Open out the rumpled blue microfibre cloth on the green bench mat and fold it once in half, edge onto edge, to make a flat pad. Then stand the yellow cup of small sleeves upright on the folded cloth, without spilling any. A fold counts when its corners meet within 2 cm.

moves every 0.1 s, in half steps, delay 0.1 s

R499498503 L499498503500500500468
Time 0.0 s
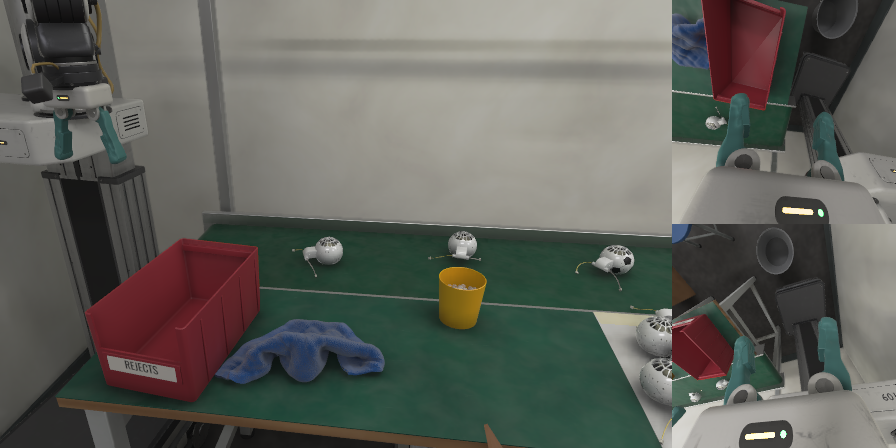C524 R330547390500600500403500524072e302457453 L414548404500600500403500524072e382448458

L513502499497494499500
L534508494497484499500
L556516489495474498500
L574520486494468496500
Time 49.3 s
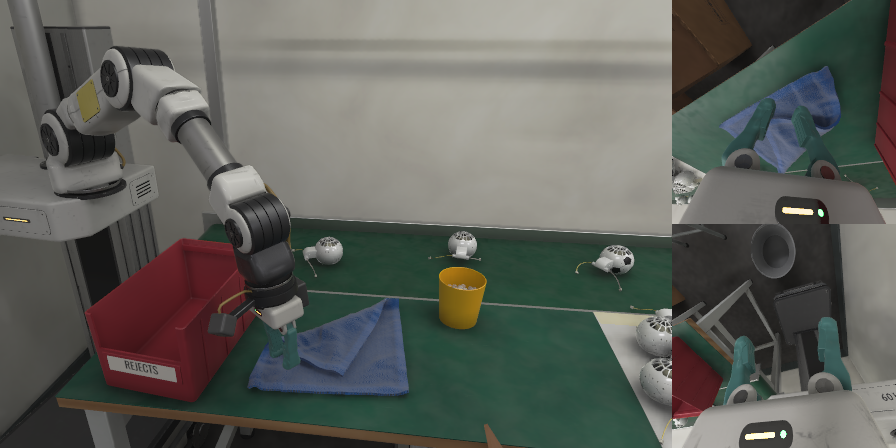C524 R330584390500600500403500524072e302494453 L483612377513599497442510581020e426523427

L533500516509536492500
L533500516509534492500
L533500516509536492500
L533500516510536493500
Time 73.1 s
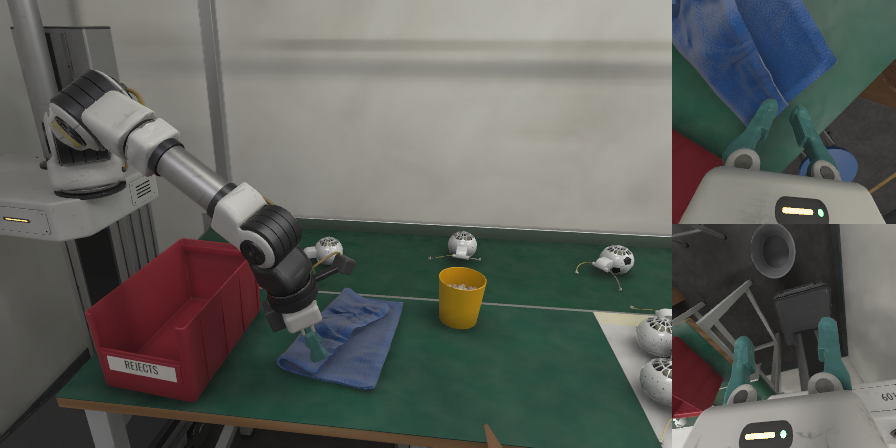C524 R330584391500600500403500524072e302494453 L493616385527596511528503404019e415533412

L497526503
L497522503501500502500
L498518501
hold
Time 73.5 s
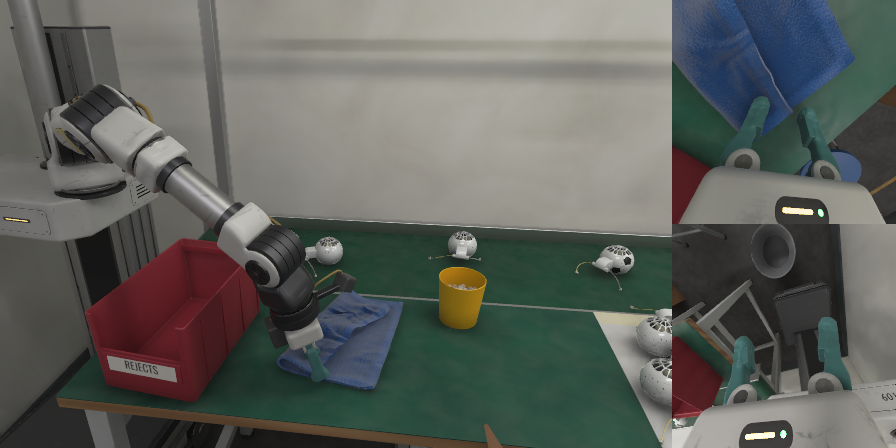C524 R330584391500600500403500524072e302494453 L492622385524596512529504404033e417537412

L499502503
hold
hold
hold
L494496516500500500467
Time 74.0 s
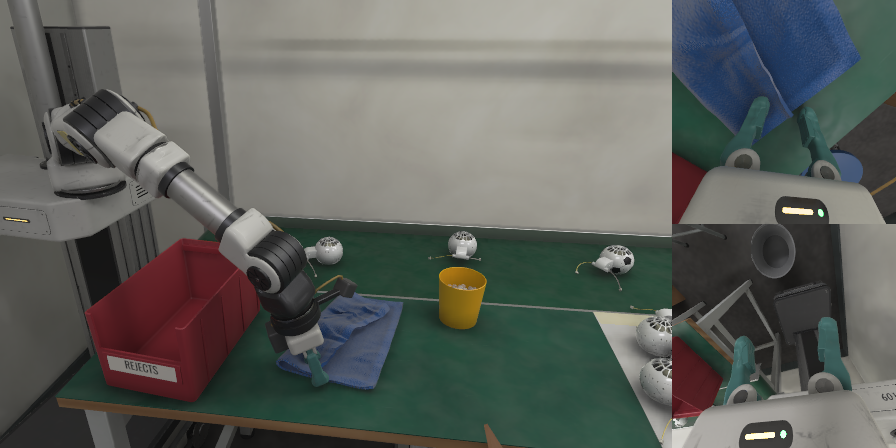C524 R330584391500600500403500524072e302494453 L492624385524596512529504404033e418538412

L491496525
L492498521
hold
L499498503
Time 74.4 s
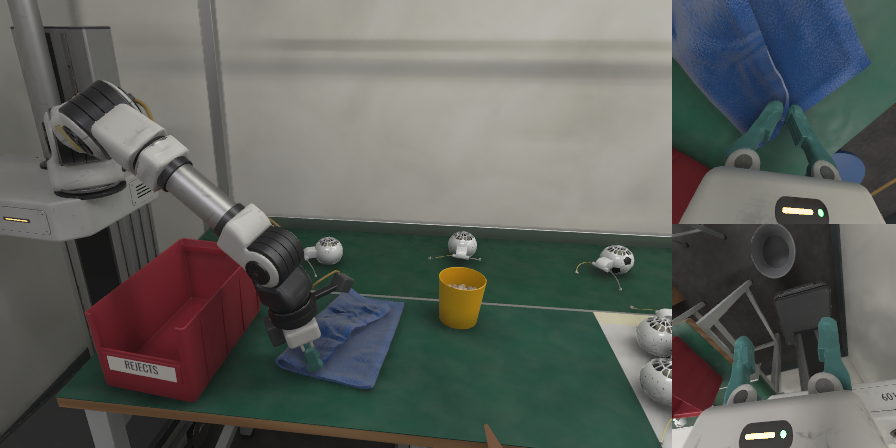C524 R330584391500600500403500524072e302494453 L491624388524596512529504404002e417535413

hold
hold
hold
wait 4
L497478508488500507500
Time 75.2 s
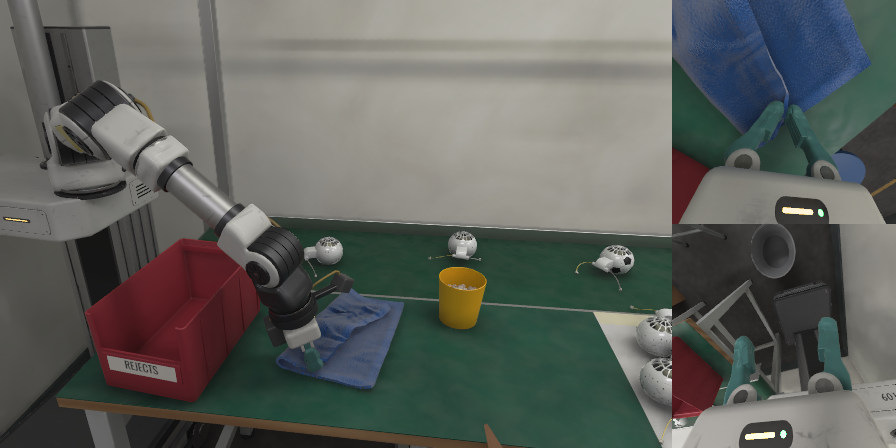C524 R330584391500600500403500524072e302494453 L491624388524596512529505404002e417535413

L497456512478498514500
L496442515471498519500
L496440515472498516500
L500436515482498508500
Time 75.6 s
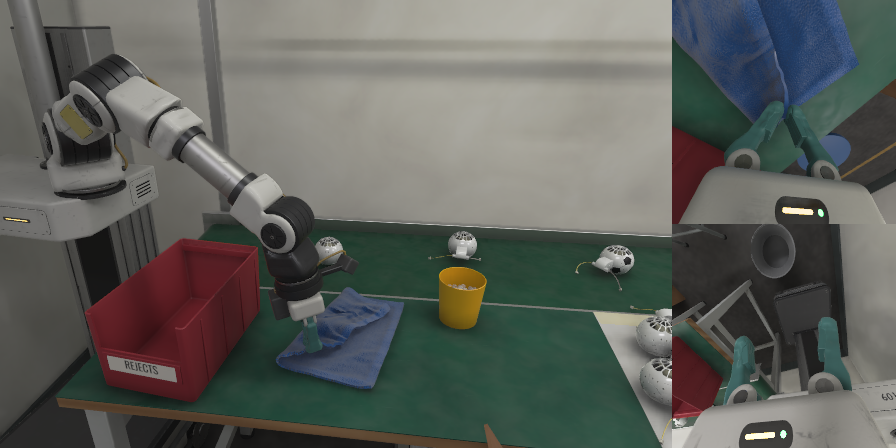C524 R330584391500600500403500524072e302494453 L491616390515599497530493405002e420527418

L503434518492496501500
L503442518497496497500
L503452516497496497500
L502470510
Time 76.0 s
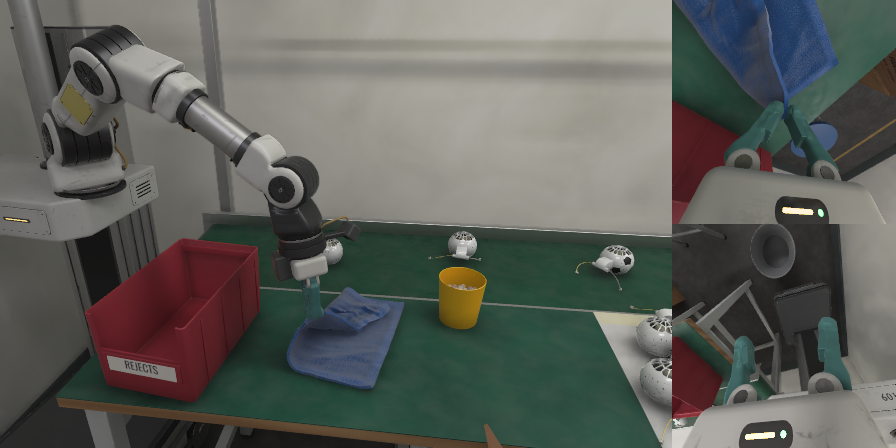C524 R330584390500600500403500524072e302494453 L492604394514599491532486406002e419518424

hold
hold
L498498501
hold
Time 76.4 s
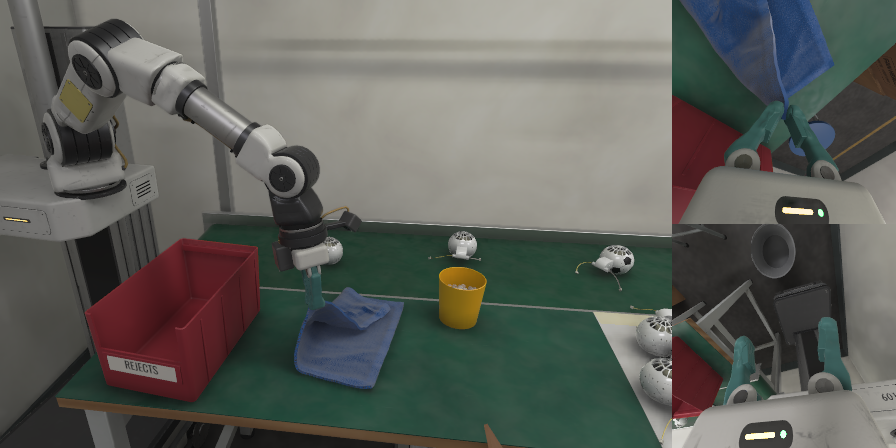C524 R330584390500600500403500524072e302494453 L492601394514598490533486407002e418516425

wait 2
L512496486498498494500
L525494472493496490500
L533502471493494490500
L538512477494496492500
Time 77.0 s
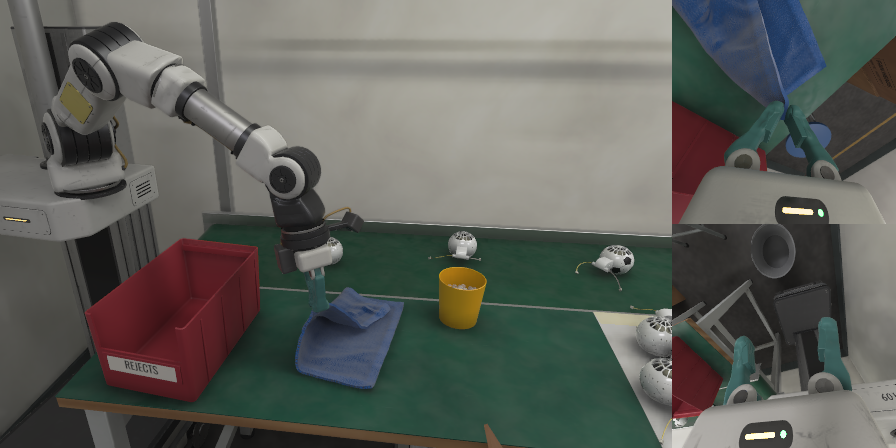C524 R330584391500600500403500524072e302494453 L494601391518598489534483407002e419517424

L540522481495496493500
L537526484493496494500
L531528487495498493500
L527526491496498495500
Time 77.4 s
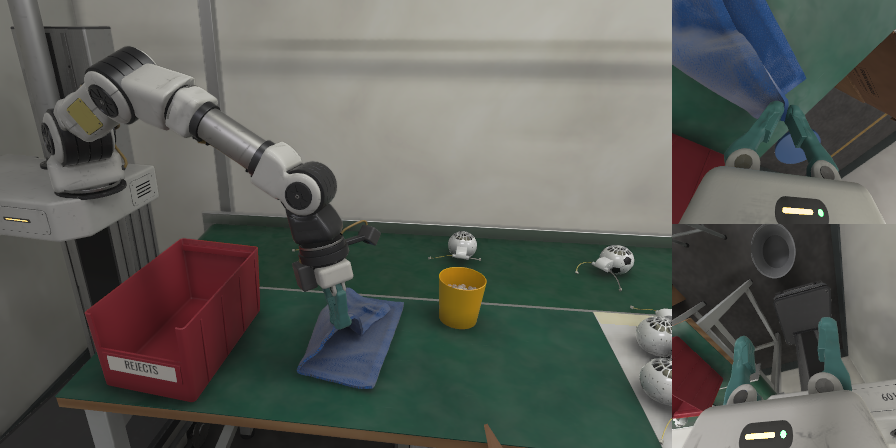C524 R330584391500600500403500524072e302494453 L503605386522597486536479409002e424526423

L513516494
hold
L499498503499500498500
hold
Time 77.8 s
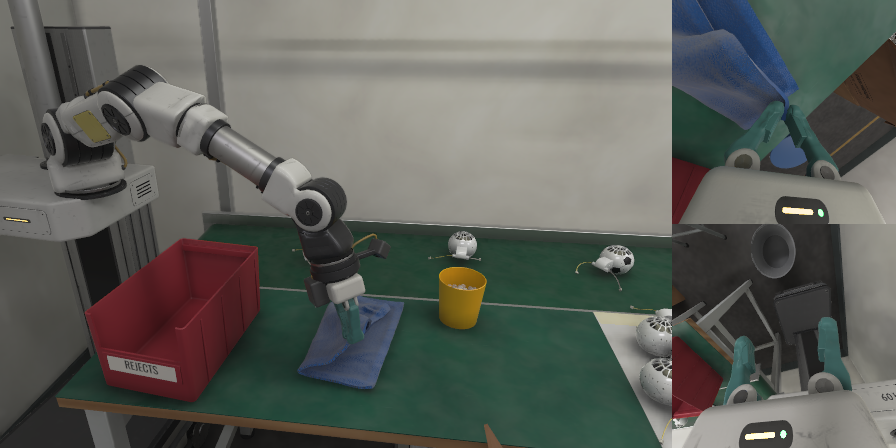C524 R330584390500600500403500524072e302494453 L506609385524596485536477410002e426531423

hold
hold
hold
L499496503
hold
hold
L499496503
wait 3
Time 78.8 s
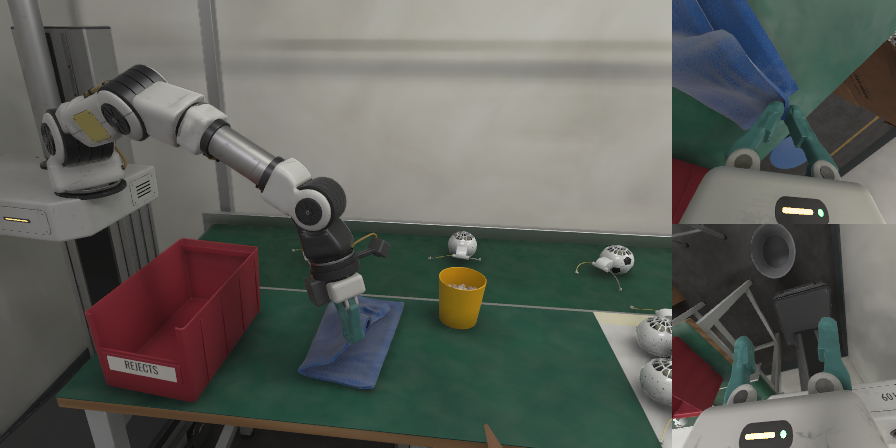C524 R330584391500600500403500524072e302494453 L506609385525596485536476410002e426531423

L506510498497498499500
L512524493497496499500
L514534492497496499500
L514532492497496497500
L510528493
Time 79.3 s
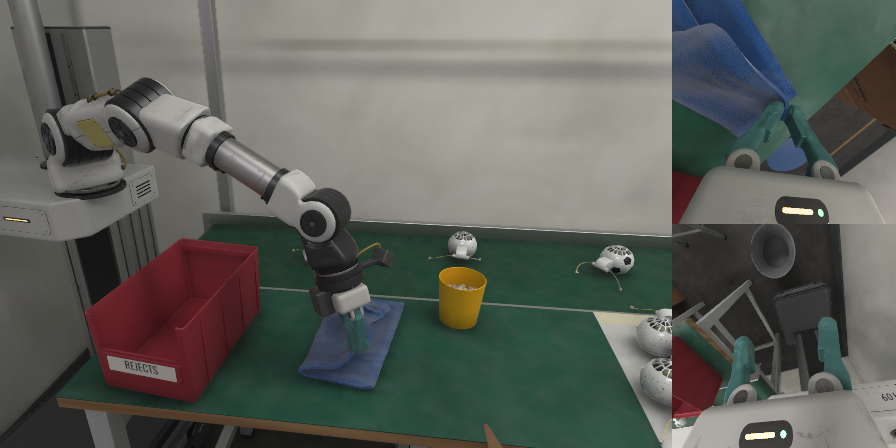C524 R330584391500600500403500524072e302494453 L509614383525595484538475411002e428537423

L507526495497498499500
L503524497498498501500
L502522499498498501500
L500512500
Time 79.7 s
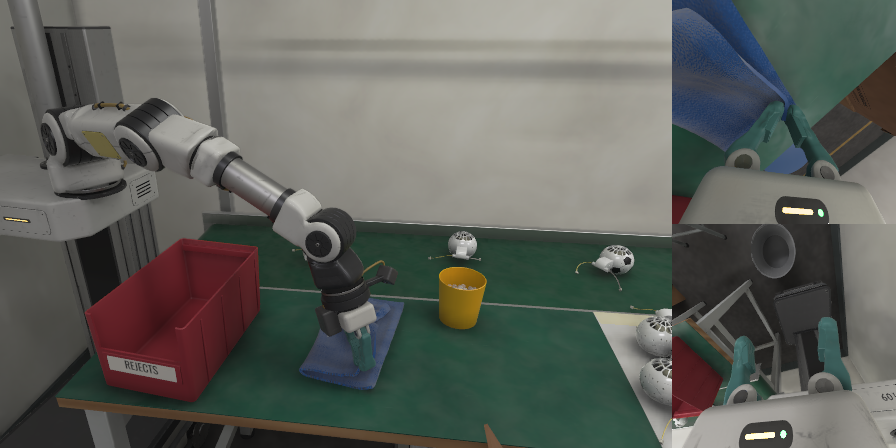C524 R330584391500600500403500524072e302494453 L510620382526595484539474412002e430544423

hold
hold
hold
hold
hold
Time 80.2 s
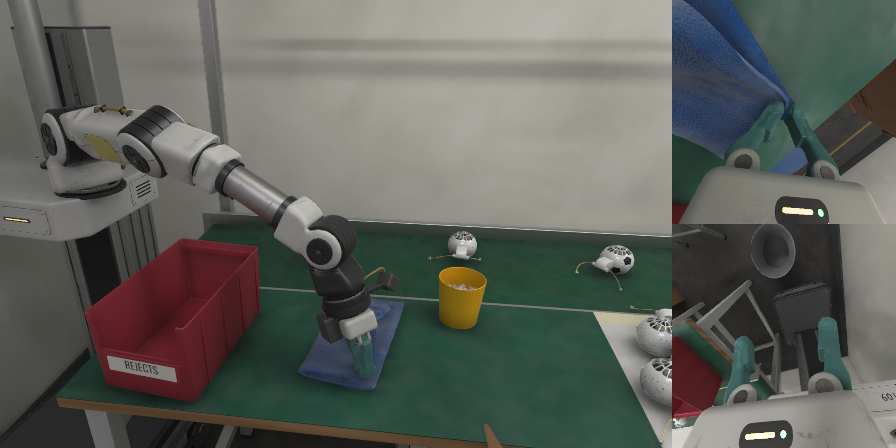C524 R330584391500600500403500524072e302494453 L511622381526595483540474412002e431546423

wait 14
L498498496499498498500
L499498492498498496500
L499498492
hold
hold
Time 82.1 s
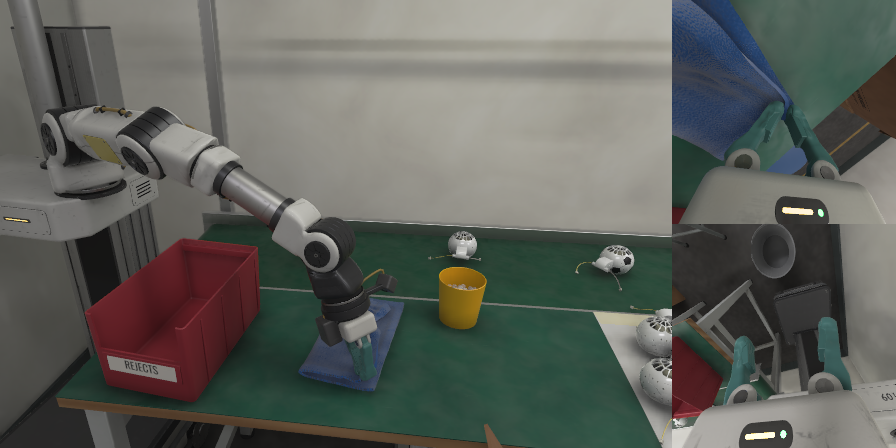C524 R330584390500600500403500524072e302494453 L511622380528595483540473413002e430546423

hold
L499496503498500501513
hold
L497498503500500500500
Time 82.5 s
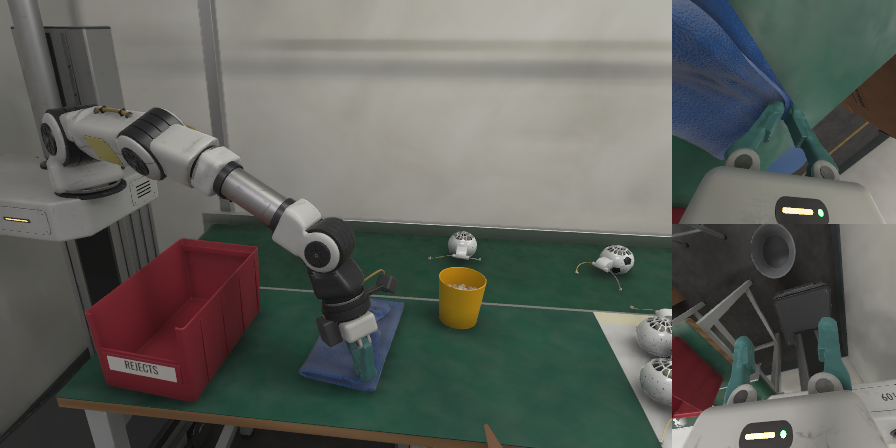C524 R330584391500600500403500524072e302494453 L511622380527595482540472413002e430546423

L497498503
hold
hold
hold
L505496491496500495500
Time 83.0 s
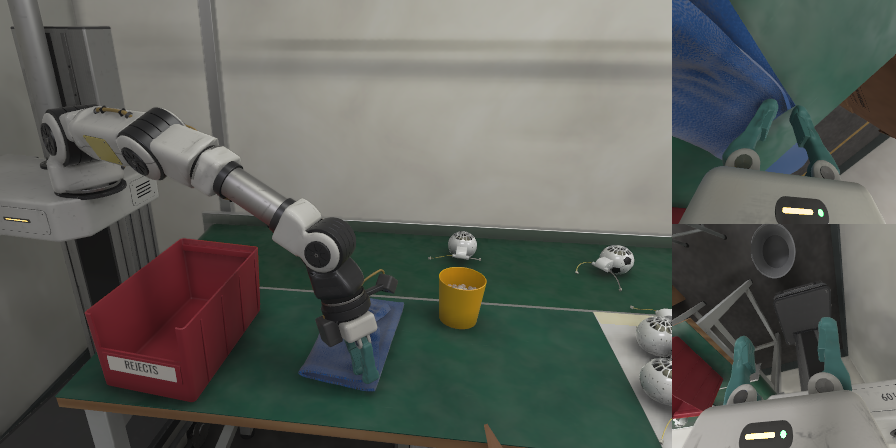C524 R330584391500600500403500524072e302494453 L511622380527595483540472413015e430546423

L513494475493500490500
L517486469493500488500
L516476471493500488500
L511460485494500492500
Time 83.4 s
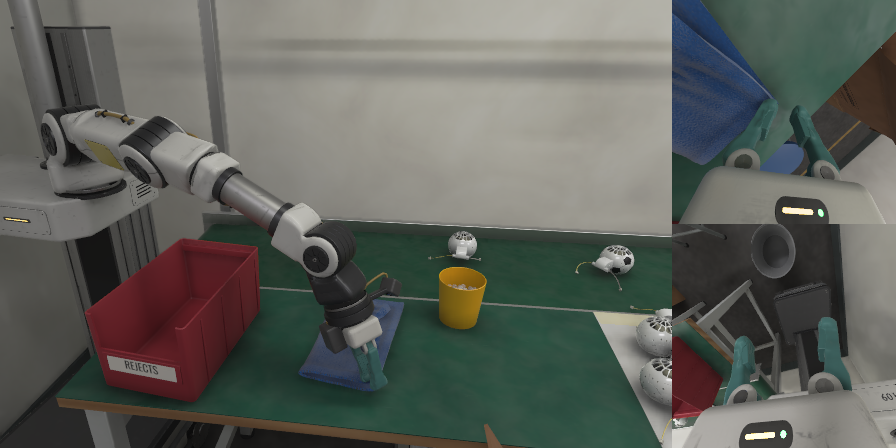C524 R330584390500600500403500524072e302494453 L514620375533592479538467414015e431550423

L506444498
L503446516501512497500
L503464532505526496500
L505480541507534495500
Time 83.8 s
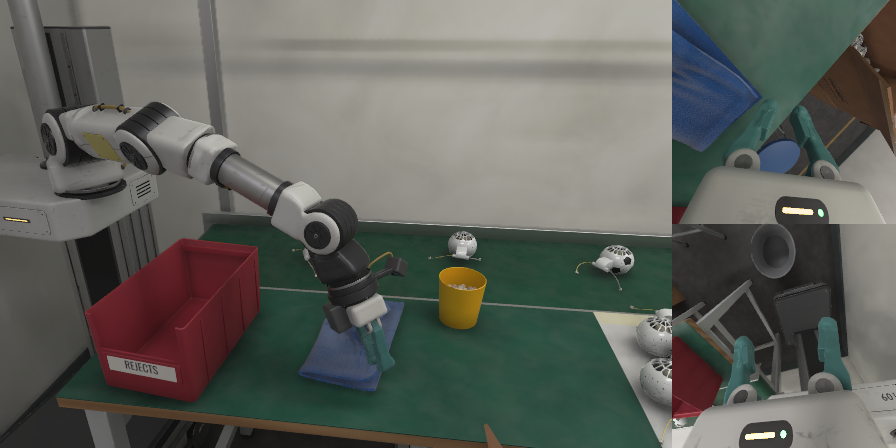C524 R330584391500600500403500524072e302494453 L515611375535591476532465412015e430544423

L505488548507538495500
L505490552508538494500
L506492554508538492500
L505492552508538492500
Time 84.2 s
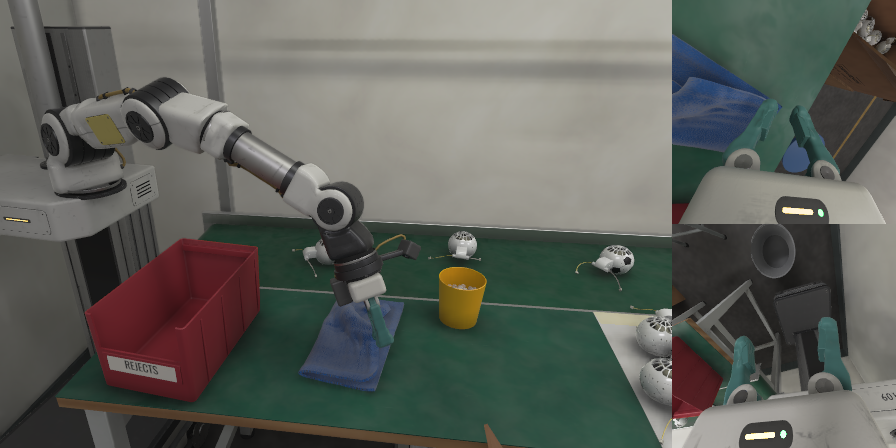C524 R330584391500600500403500524072e302494453 L517609385532591472506469405015e432536428

L506492554508538494500
L506492554508538494500
L506494554508538494500
L506496554508538494500
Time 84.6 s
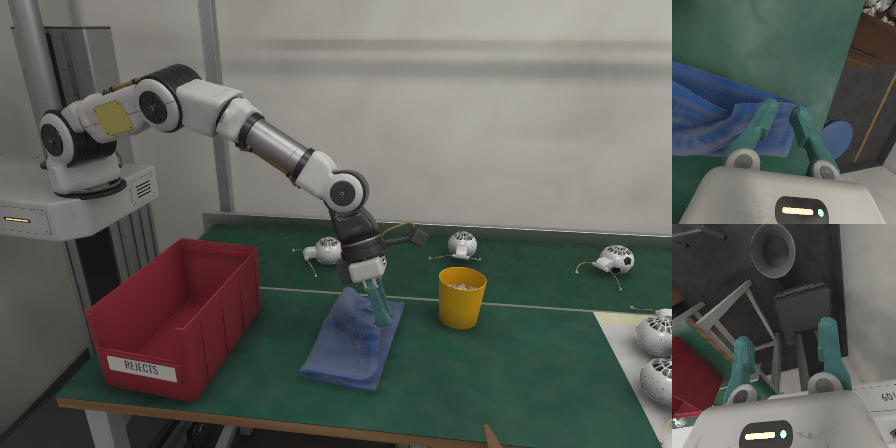C524 R330584391500600500403500524072e302494453 L519608395529591469478475406015e435531435

L505500552508538494500
L506504554508538492500
L506506554506538493500
L506510554508538492500
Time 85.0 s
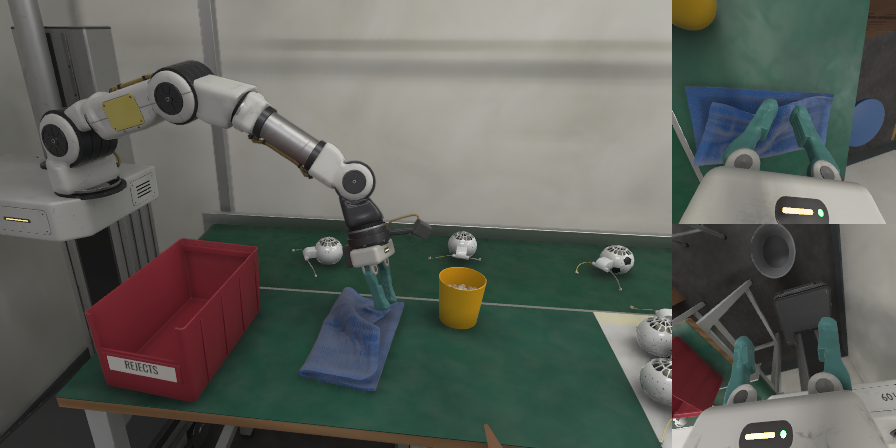C524 R330584391500600500403500524072e302494453 L520609406524591467452482414015e438530442

L506512554508538492500
L506512554508536492500
L508512553508536492500
L507510551508536492500
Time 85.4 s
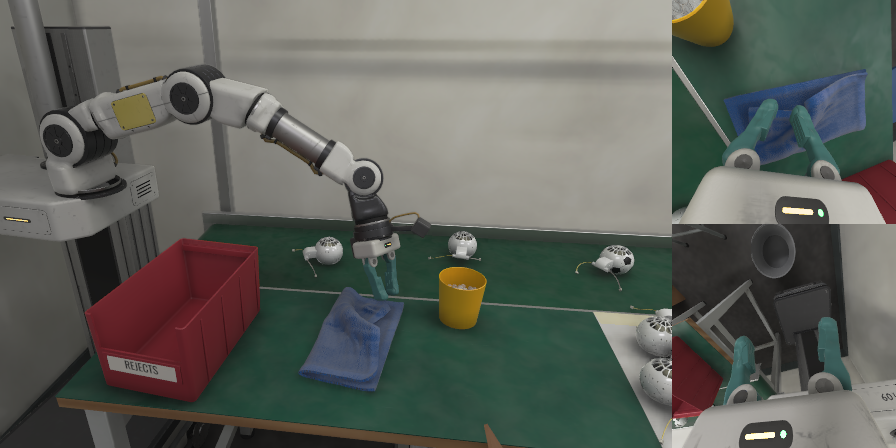C524 R330584391500600500403500524072e302494453 L522611417520592466430489430015e440531450

L504510546507532495500
L503506532505522496500
hold
hold
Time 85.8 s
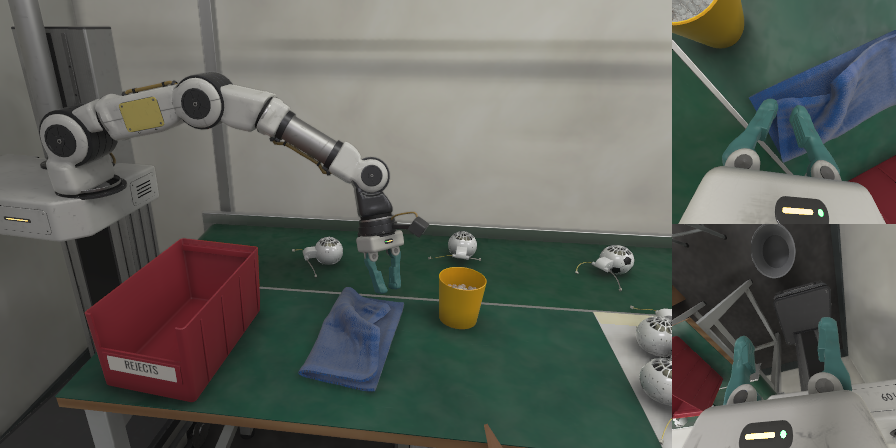C524 R330584391500600500403500524072e302494453 L523614425517593466417495445015e442535455

hold
hold
hold
L496516500500502500519
L495534498500506500500
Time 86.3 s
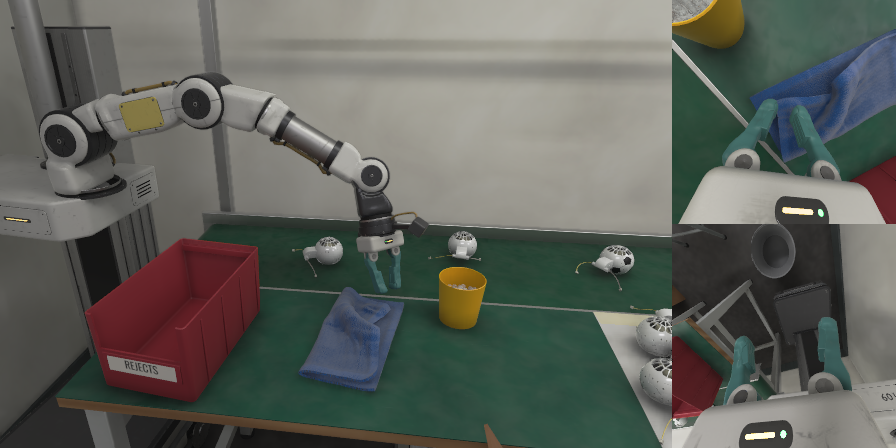C524 R330584391500600500403500524072e302494453 L523614425517593466417495445015e443535455

L495538498
L496530500501502502500
L496524502
L496522502501500502500
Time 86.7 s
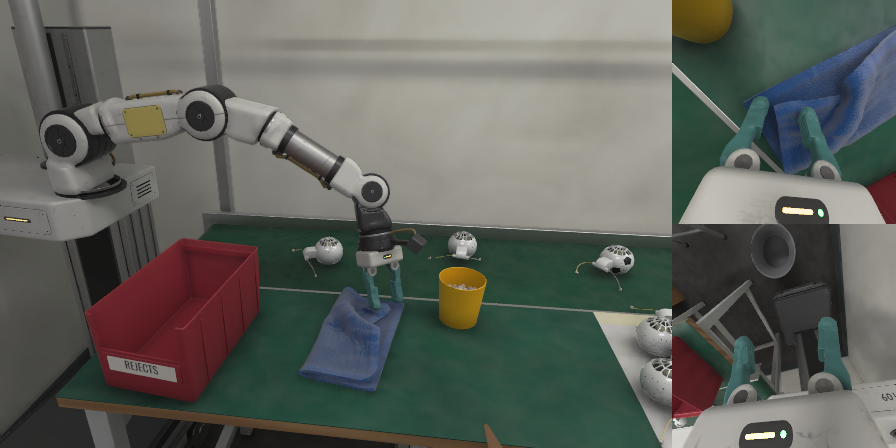C524 R330584391500600500403500524072e302494453 L522621424515593466415494447034e444540455

hold
L498502501
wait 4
L497498499
hold
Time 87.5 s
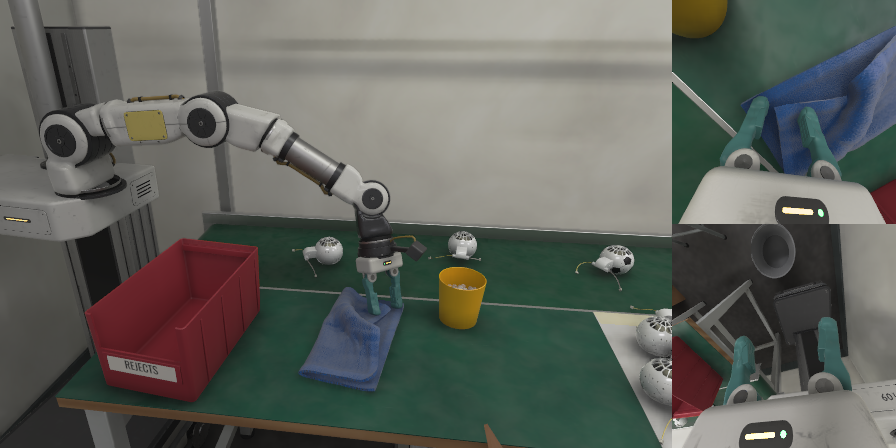C524 R330584391500600500403500524072e302494453 L522624424514593466416494447034e444543454

hold
hold
L485498496500500500490
L476498489500500500490
L480496489500500500490
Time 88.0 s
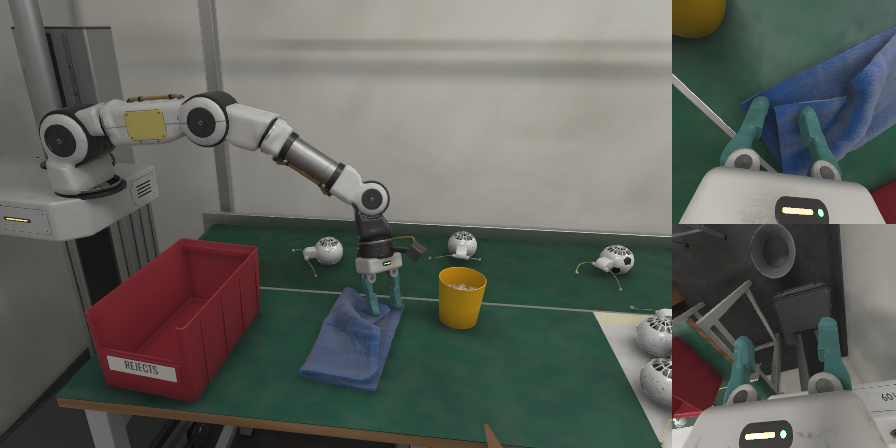C524 R330584391500600500403500524072e302494453 L522624424514593466416494447034e444542454

hold
hold
L499498503500500500490
L497498503500500500490
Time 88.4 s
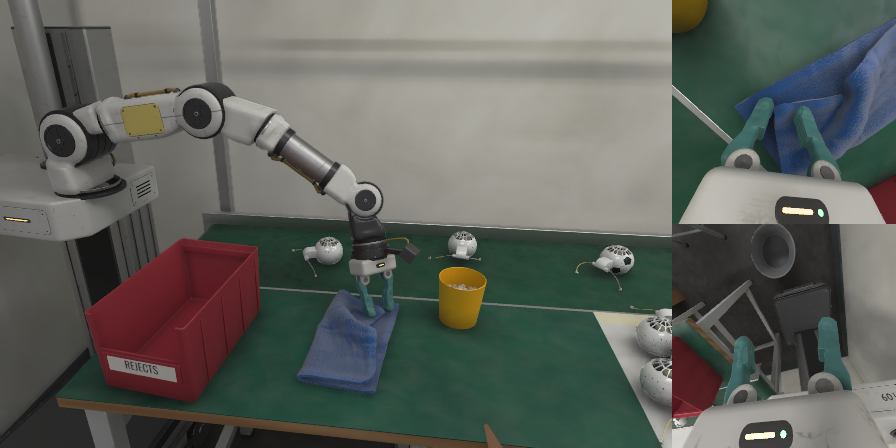C524 R330584391500600500403500524072e302494453 L519624422514593467416494447024e443539454

L496498502500500500493
L498498501500500500493
L498498501500500500493
hold
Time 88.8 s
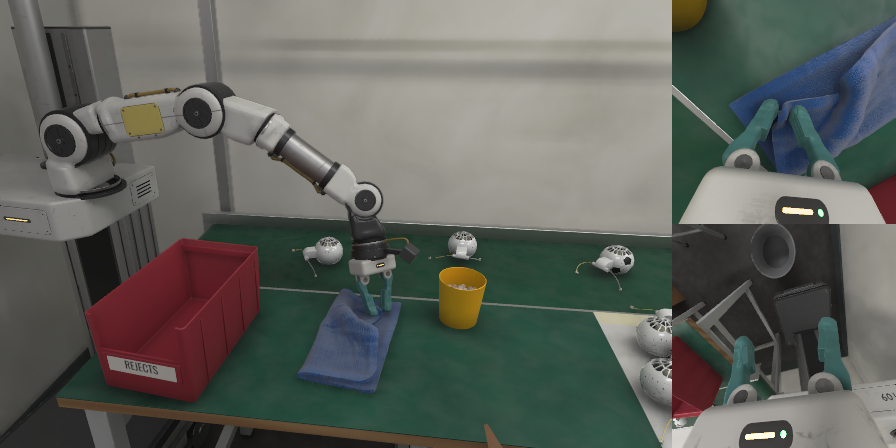C524 R330584391500600500403500524072e302494453 L519624422514593467416494447014e443539454

L498498501500500500495
hold
hold
hold
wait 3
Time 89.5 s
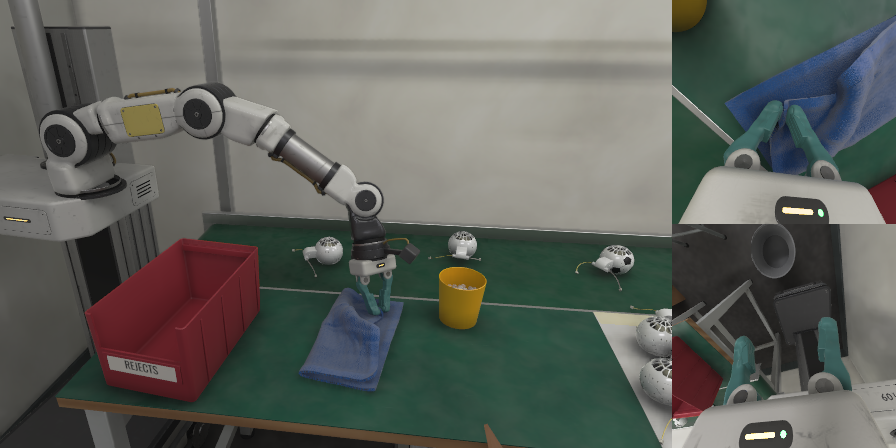C524 R330584391500600500403500524072e302494453 L519624422514593467416494447005e443539453

hold
hold
L502488504513496494500
L505480507528490490500
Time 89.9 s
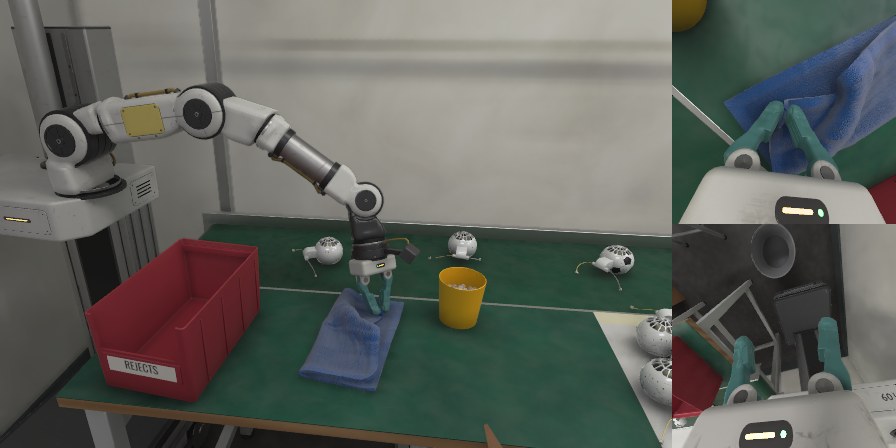C524 R330584391500600500403500524072e302494453 L519624422514593467416494447003e443539453

L508476508535486490500
L511478511533484490500
L519484514518476492500
L525494518504470494500
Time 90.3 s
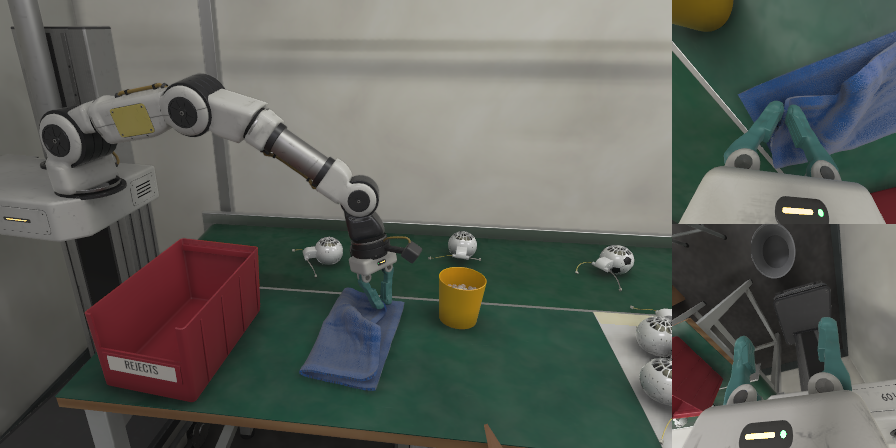C524 R330584391500600500403500524072e302494453 L521620424522597488421511440003e440535445

L524506520496472495500
L518514516496480495500
L509510511497490497500
hold
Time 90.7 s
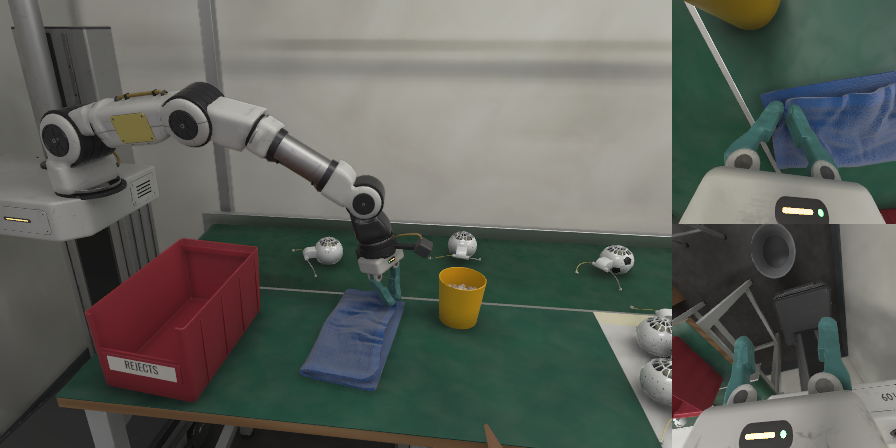C524 R330584391500600500403500524072e302494453 L526621427527596493433513427003e441539444

hold
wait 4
L498498501500500500512
hold
hold
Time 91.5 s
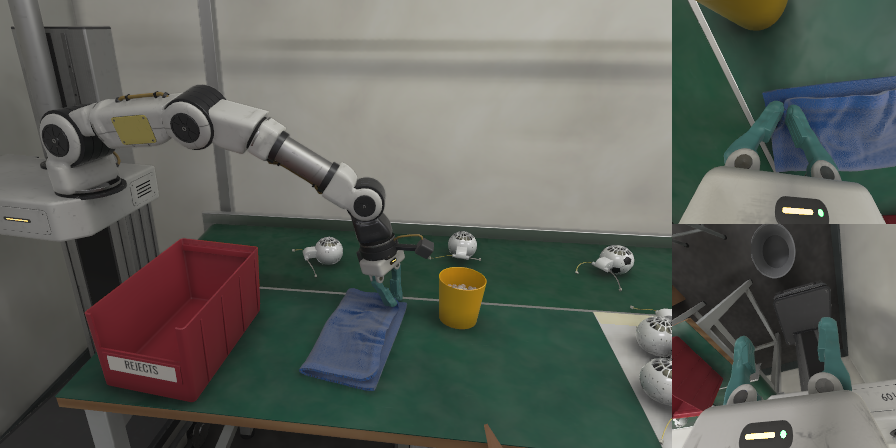C524 R330584391500600500403500524072e302494453 L526622428527596493434513426003e441540444

hold
hold
L506496508
L517494519499500498500
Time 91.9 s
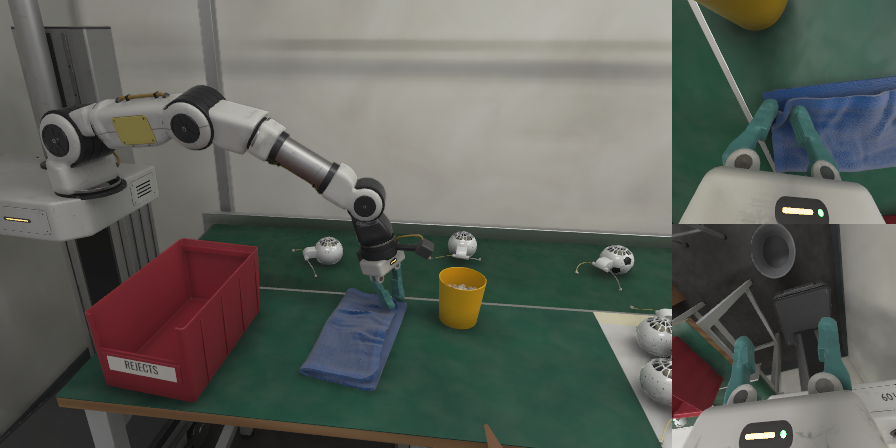C524 R330584391500600500403500524072e302494453 L526622428527596493434513426015e441540444

L524494525
L523490523498500496500
L517474519
L509454511498500496500
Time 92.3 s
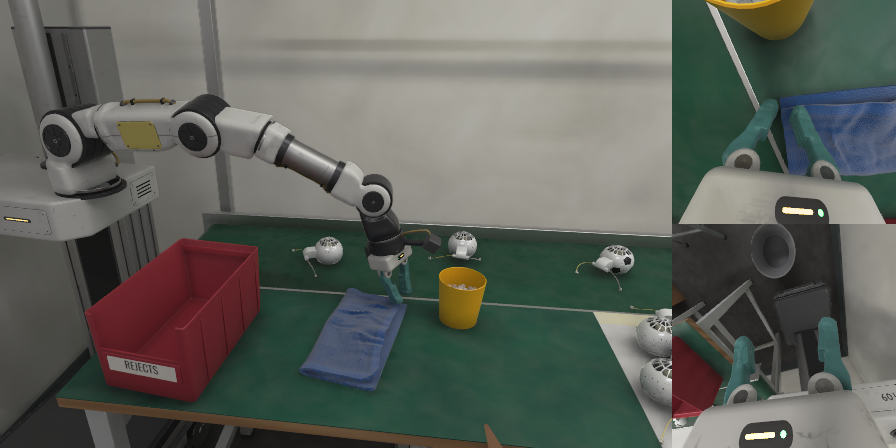C524 R330584391500600500403500524072e302494453 L531621432528596493434514426015e443545447

L506438499497498493500
L505430491493498488500
L503436486489498485500
L500452485488498488500
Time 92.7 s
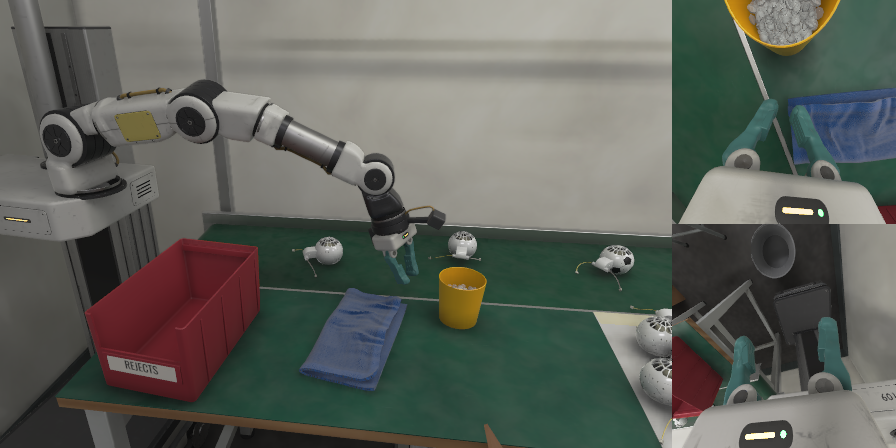C524 R330584391500600500403500524072e302494453 L533610432533594490436515425015e441537448

L499472487492498492500
L500488496497500497500
hold
hold
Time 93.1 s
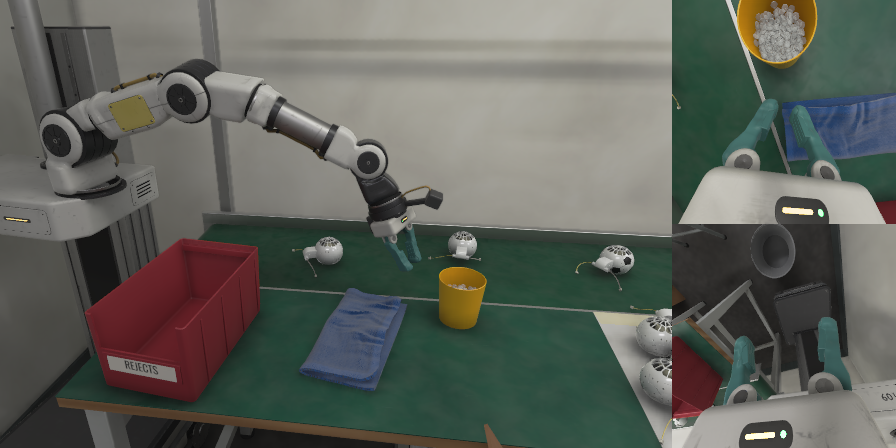C524 R330584391500600500403500524072e302494453 L533603429539591485437515423015e440530448

L507492491489498489521
L515484478480498478500
L521478473476496473500
L523480473476496473500
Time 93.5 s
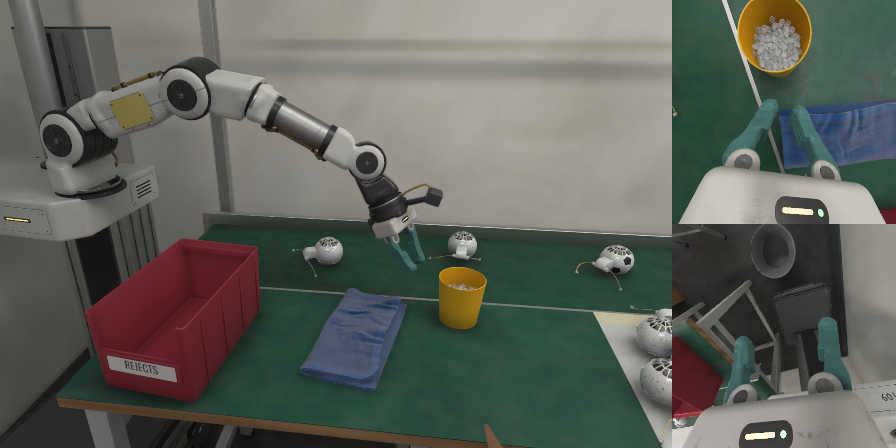C524 R330584391500600500403500524072e302494453 L535602427546587480439514422015e439528450

L527484471475496472500
L530486468475498472500
L530488470476498475500
L528488475478498479500
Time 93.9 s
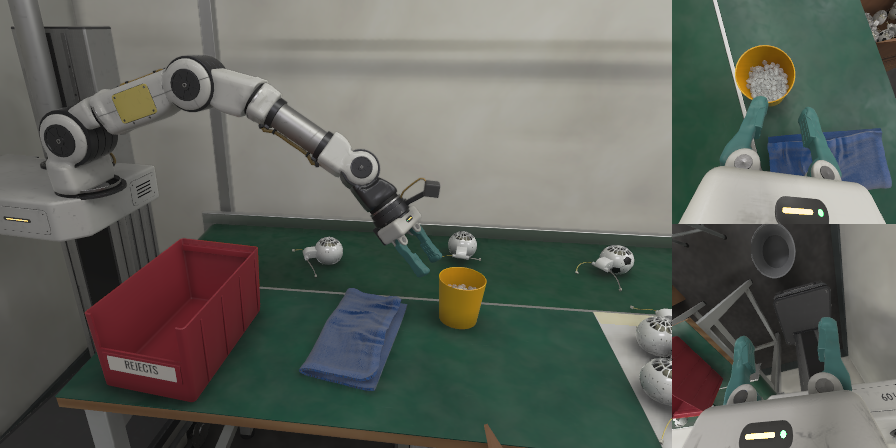C524 R330584391500600500403500524072e302494453 L541599421562572467443511418036e440528455

L516492487486498487500
hold
hold
hold
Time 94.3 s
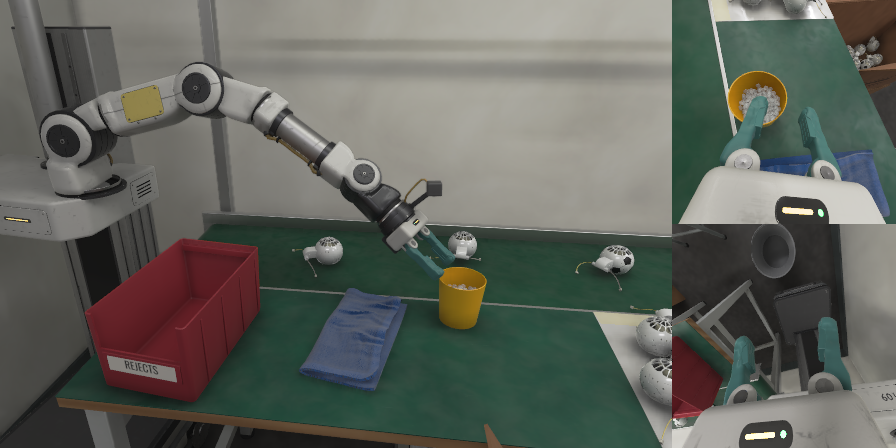C524 R330584391500600500403500524072e302494453 L545598417569562461446508417036e442532459

L507510495
L515524489
L518532486
L517528488501500497500
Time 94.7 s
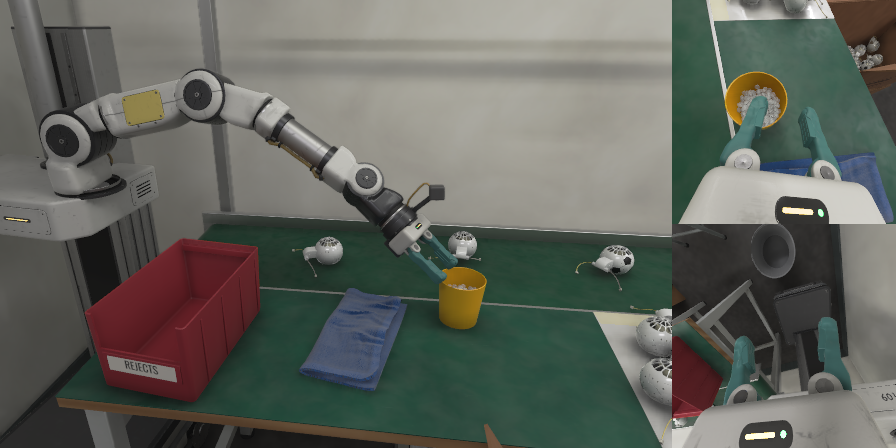C524 R330584391500600500403500524072e302494453 L547601416569561461446508417036e443536457

L516522491
L514518492
L512516493
L510514493
